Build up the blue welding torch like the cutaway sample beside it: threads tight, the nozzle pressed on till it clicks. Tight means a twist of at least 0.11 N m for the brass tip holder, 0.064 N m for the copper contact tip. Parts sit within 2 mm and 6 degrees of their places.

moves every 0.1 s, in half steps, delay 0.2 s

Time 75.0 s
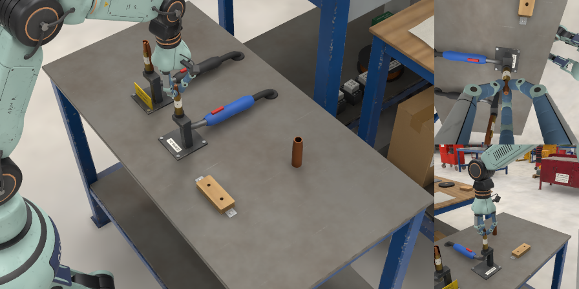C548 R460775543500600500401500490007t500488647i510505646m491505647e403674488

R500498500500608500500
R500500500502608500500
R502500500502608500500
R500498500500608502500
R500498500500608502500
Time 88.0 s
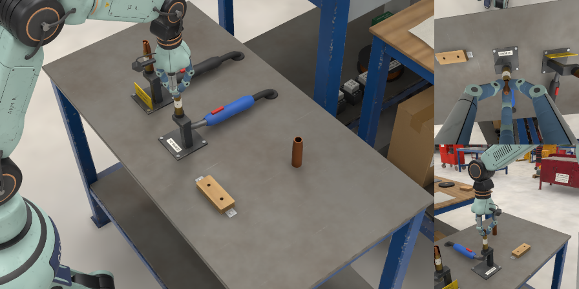C548 R460776543500600500511500599007t500488647i510506647m491506647e404674488

R500498500500592500500t500519490i478487485m520487485
R500498500502592500500t500521488i476486482m522486483
R500500500502592500500
R500500500500594500500
R500500500500594500500i477485482
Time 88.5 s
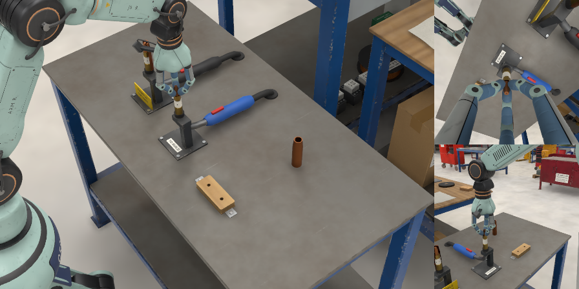C548 R460776543500600500583500555006t500489647i509506647m491506646e404674488

R500498500502586500500
R500498500502554500500
hold
hold
R500500500500500500500
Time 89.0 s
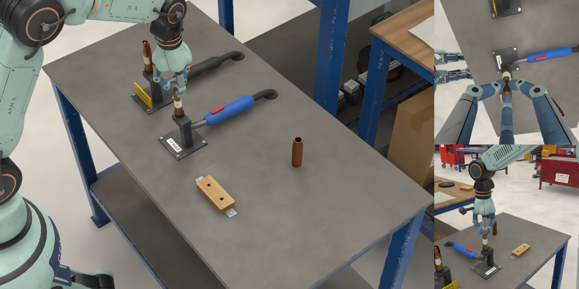C548 R460776543500600500600500490006t500489647i509506647m491506646e404674488

hold
R500498500500502500500
R500498500500520500500
R500500500500538500500m522485482
R500500500500546500500
R500498500500546500500
R500498500500538500500
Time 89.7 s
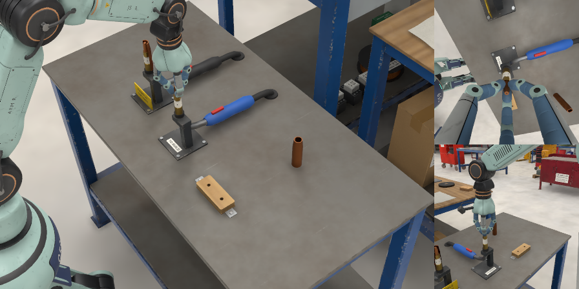C548 R460776543500600500597500475006t500489647i509506647m492506646e404674488

R500500500500528500500i476486482m521484483
R500498500500522500500
R500498500500520500500
R500500500500520500500
R500498500500520500500
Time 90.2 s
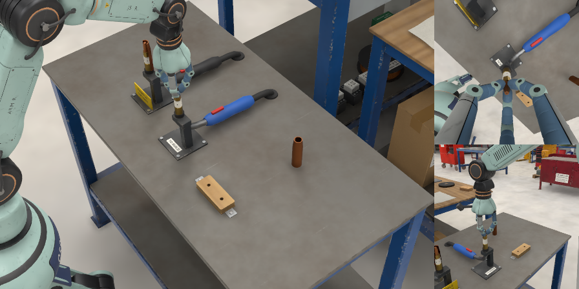C548 R460776543500600500584500446006t500489647i510505647m492506646e404674488

R500498500500520500500i474488482m520483483
R500500500500522500500
R500498500500522500500i474489482m519482484
R500498500500520500500
R502500500500520500500t501520489i473490482m518481484
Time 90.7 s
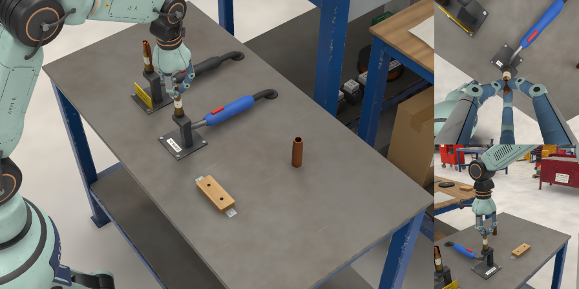C548 R460776543500600500572500430006t500489647i511504647m493507646e404674488

R502500500500522500500
R500498500500522500500
R500498500500520500500t501520489m517480484
R502500500500520500500
R502500500500520500500
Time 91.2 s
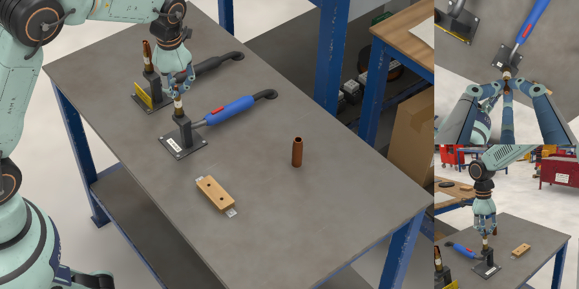C548 R460776543500600500557500418006t500489647i511504647m494507646e404674488

R502498500500512500500t501520489i472491482m516479484
hold
R500500500500502500500t501520488i472492481
Rt501520488
R502498500500502500500t501520488
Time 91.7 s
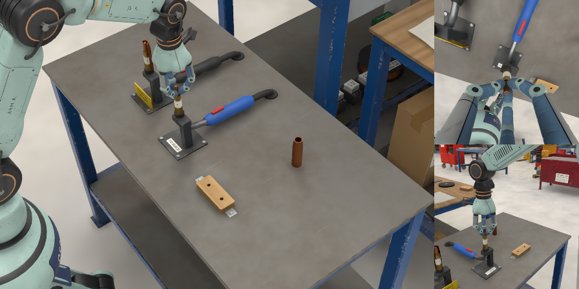C548 R460776543500600500546500411006t500489647i511504647m493507646e404674488

R502498500500510500500t501520489i471492481m515478484
R500500500500518500500t501520489
R500500500500522500500t502520489i471493481
R502498500500522500500t502520489m515477484
R502498500500522500500t502520489
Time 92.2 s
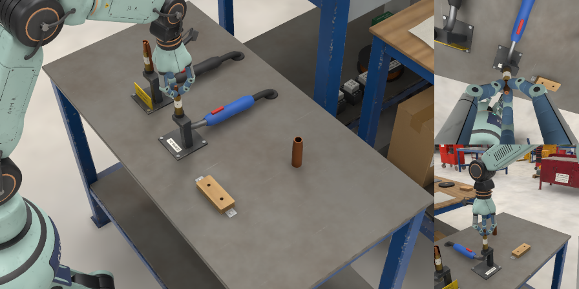C548 R460776543500600500539501408006t500489647i511504647m493507646e404674488

R500500500500522500500t502520488
Rt502520488i470495481m515476483
Rt502520488
Rt502520489i470496481m514475483
Rt502520489
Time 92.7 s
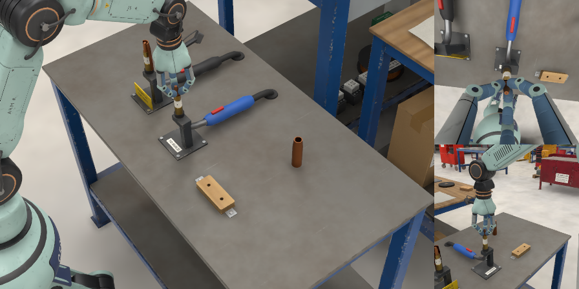C548 R460776543500600501523501403006t500489647i511503646m493507646e404674488

R500498500498504500500t502520489
R500498500498510500500t502520489i469497481m514474483
R500500500500516500500t502520489
R500498500500520500500t502520489
R500498500500522500500t502520489i469498481
R500500500500522500500t502520489
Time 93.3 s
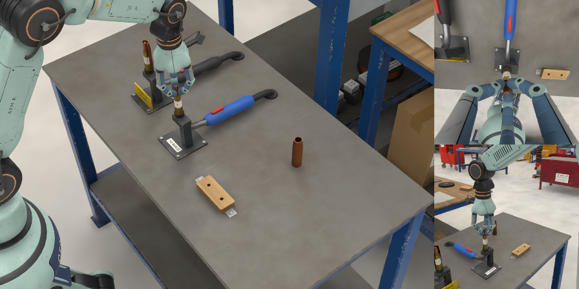C548 R460776543500600500515500401006t500489647i511503646m493507646e404674488

R500498500500520500500t502520488
R498498500500512500500t502520488i469499481
Rt503520488m514473482
Rt503520488i469500481
Rt503520488
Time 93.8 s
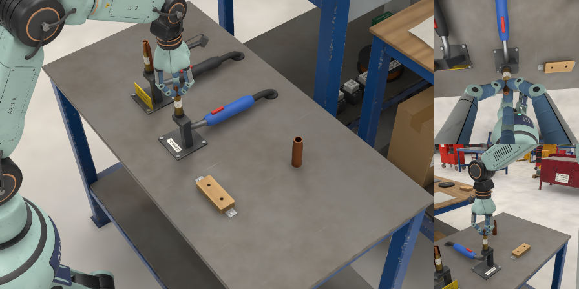C548 R460776543500600500500500400006t500489647i510502646m493508646e404674488

Rt502516492i475497486m513480487
R498498500500500500500t501505498i492499497m504494497
R498498500500498500500t500499500i501501500m499500500
R500500498500496500500t500497500i502502500m497501500
R500496498500494498500t500495500i503503500m495501500
R498478500500492498500t500494499i504506500m491501500
R502460500498486496500m493501500
R516454495499480492500t500487499i511509500m486506500
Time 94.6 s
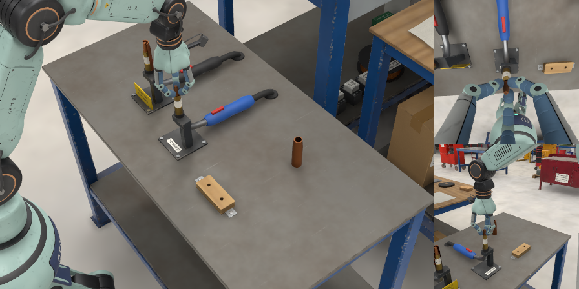C548 R460776543500600500503500400011t500486648i513503647m492510646e403674488

R535458489497474490500m489505500
R562484479497470490500t500492500i508506500
R585514473497470490500
R595528472499470490500
R599530472499470488500m499500500
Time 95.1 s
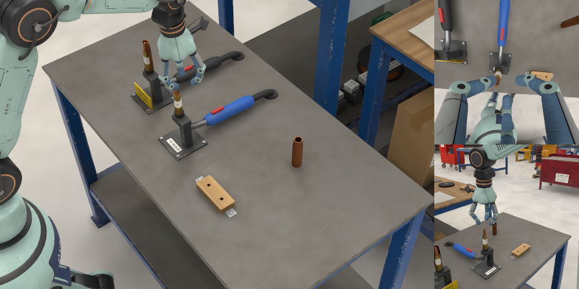C548 R468766540507600499524498403040t500471646i524513647m476514646e403673485

R597528470497470486500
R593526470497470488500
R595526472497470488500
R597528472499470488500
R597528470499470488500
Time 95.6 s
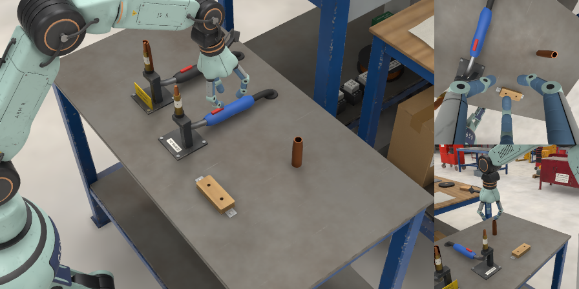C548 R492773533516599501548493412043t500470647i526515647m475515646e415680487

R595528470497470486500
R595528470497470486500
R593528472499470488500
R578534477499472488500
R562540481499474490500
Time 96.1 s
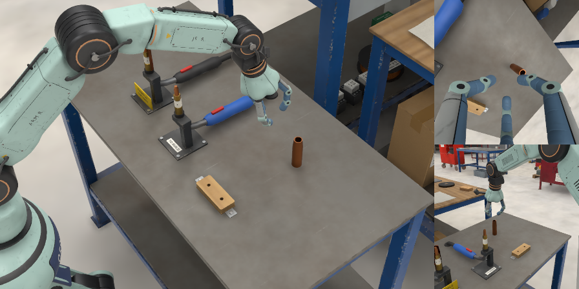C548 R521781524526596506572484432043t500470647i526515647m475515646e429692487

R537538489499482492500
R514532495499488494500
R502518498
R498506500500498498500
hold
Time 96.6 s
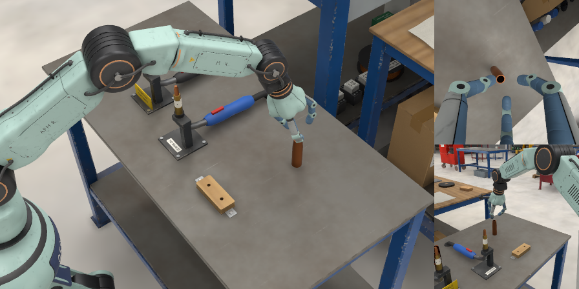C548 R535791519532594511583478448043t500470647i526515647m475515646e438702486

hold
R500514500
R498530498
R498538498
R500538500
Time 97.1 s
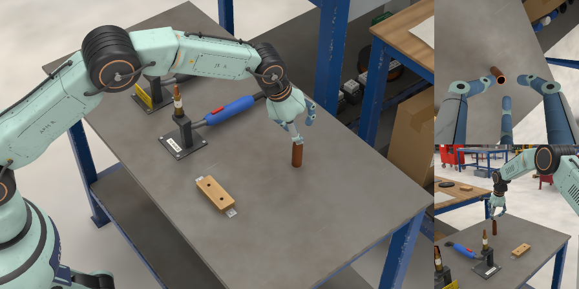C548 R535793519533594511583477449043t500470647i526515647m475515646e438702486

R500538500
R500536500
R500534500
R500532500t500505500i495497500m504498500
R500528500
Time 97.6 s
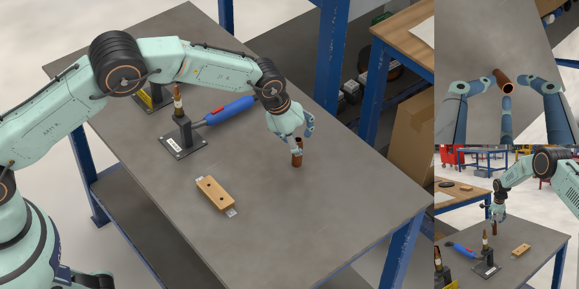C548 R535803519532594511583477449043t500470647i526515647m475515646e440706486

R500522500t500505500m504498500
R500512500t500505500i495497500m504498500
R500506500t500505500i495497500m504498500
Rt500505500i495497500m504498500
Rt500505500i500500499m504497500
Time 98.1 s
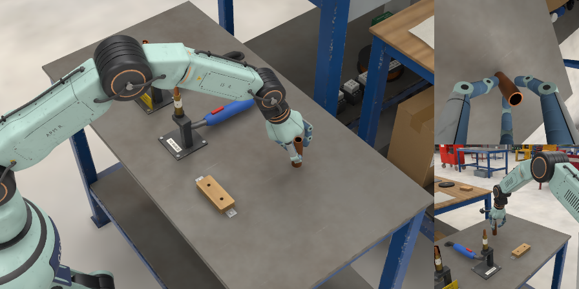C548 R535810519532594511583477449032t500477647i521512647m479513646e442709487

Rt500500499m504497500
Rt500502499i497498498m501499499
Rt500508497i488492495m507495496
Rt500513495i482490492m513492493
R500496500m513492493
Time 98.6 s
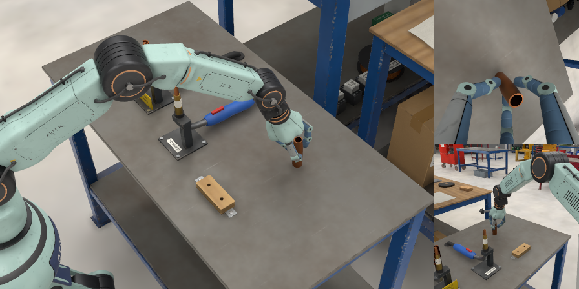C548 R535810519532594511583477449026t500480647i520512647m483510647e442709487

R498478500500496500500i486491493
R490458503500492500500m514493493
R467446509500490502500
R442442517498488502500t500513494i486491493m515493492
R426442522498486502500t500514493i484489492m517491491
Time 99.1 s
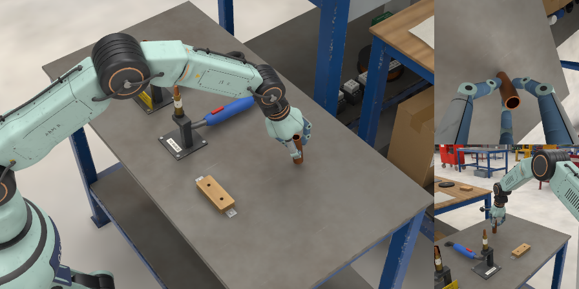C548 R535807519532594512584477451022t500481647i516510646m483509646e440706486

R416440525498484502500t500516492i482488490m519490489
R412440524498484502500t500517492i481488489
R411440526500484504500
R413440527500484504500
R414442525498484504500
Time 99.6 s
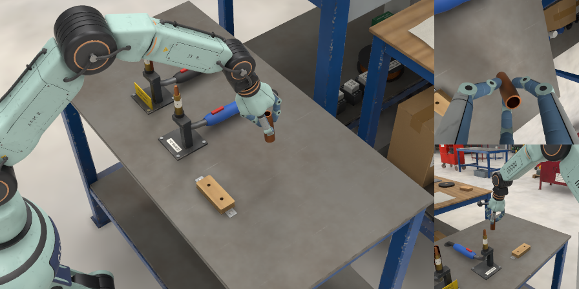C548 R514790525530594514590477463022t500482646i516510646m484510646e425688485

R414440525498484504500
R413440527500484504500
R411440526500484504500
R411440526498484504500
R413440527498484504500
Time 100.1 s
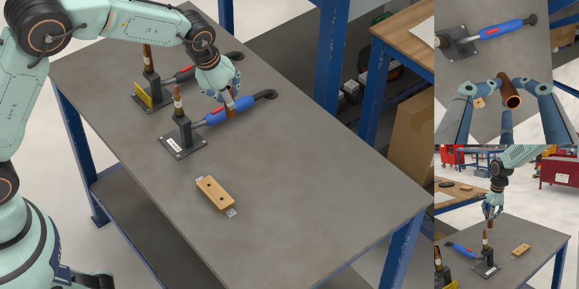C548 R490773533525595518595479478022t500482646i516510646m484510646e407674481

R413442527498484504500
R418444525500486504500
R430454520500486504500
R453482514500488502500
R475508510500492502500
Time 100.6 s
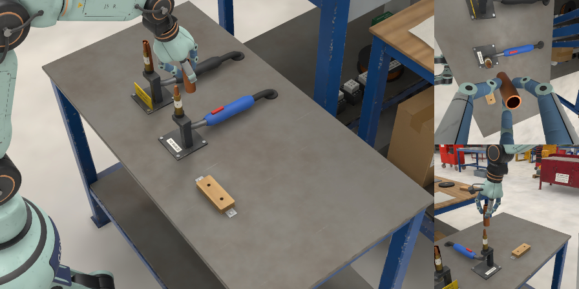C548 R466757540521596520598481492022t500482646i516510646m484510646e391666474

R490510505500494502500
hold
R500500500
hold
R500502500
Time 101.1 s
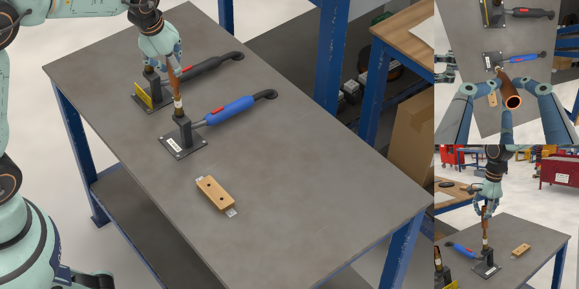C548 R459756542518596521598482499022t500482646i516510646m484510646e388665473

R502510502498500504500m518488489
R504520504497500506500
R504528504
R502534502
R500538500
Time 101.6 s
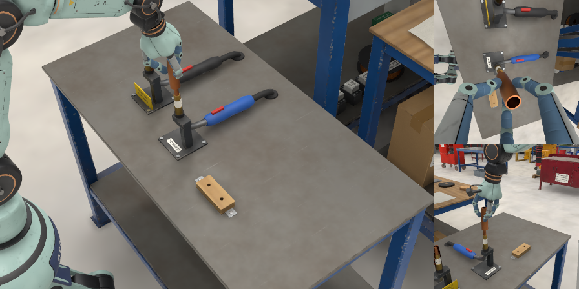C548 R459758542516597520599484500022t500482646i516510646m484510646e390666474

R500538500
R500536500
R498538498
R500538500
R500536500
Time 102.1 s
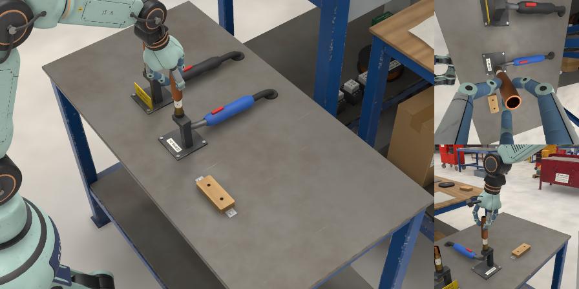C548 R460769543515597520599485500022t500482646i516510646m484510646e394667477

R500534500
R500528500
R500516498
hold
hold
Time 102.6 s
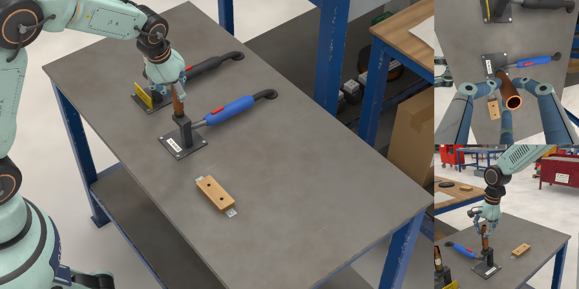C548 R460778543515597520599484500022t500482646i516510646m484510645e397669480

R500502500
Rt500520489i478486486m522487486
R500504500t500527484i469481478m530483478
R500508500t500528483i468481477m531482476
R500510500i468481476
R500512500m531481476
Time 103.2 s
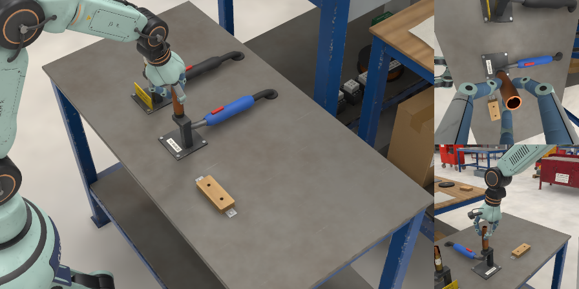C548 R460779543515597520599484500021t500483646i516510646m484510645e397669480

R502514502
R502516502
R502518502
R502520500498500502500
R502522502t500525485i466480474m530480477
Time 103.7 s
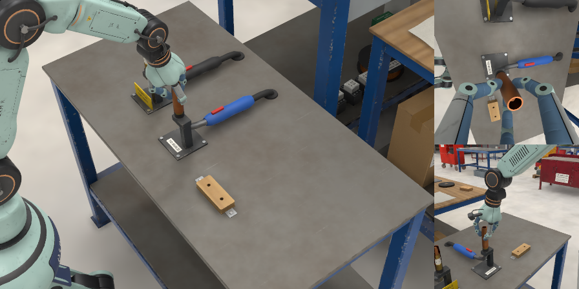C548 R460780543516597520599484499020t500483645i516510646m485511645e398669481

R502524502
R502524502
R502518502
hold
hold
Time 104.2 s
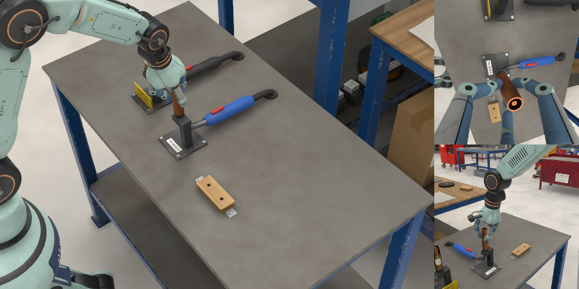C548 R459782543515597519599485500020t500484645i517510646m485511645e399670482

R502512502
R502506500
R502502500
R502500500
R502498500
R502496500
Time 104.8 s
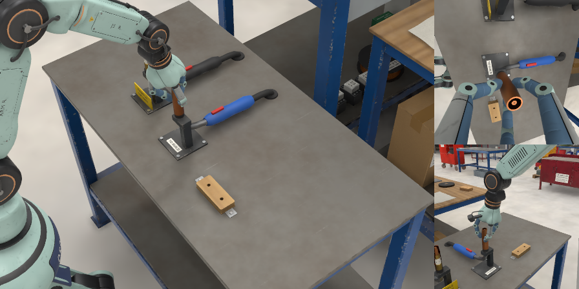C548 R459782543515597519599485500020t500483645i517510646m485511645e399670482

R500496500
R500496500
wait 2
R500498500t500514493i481489489m517489490
R500500500t500500499i499500500m501500500
Rt500498500i502501500m498501500
R500498500t500496500i503502500m497502500
R500480500t500491500i508505499m492504500
R500456500t500489501i509505500m489505501
R498432500t500492501i506504500m493503501
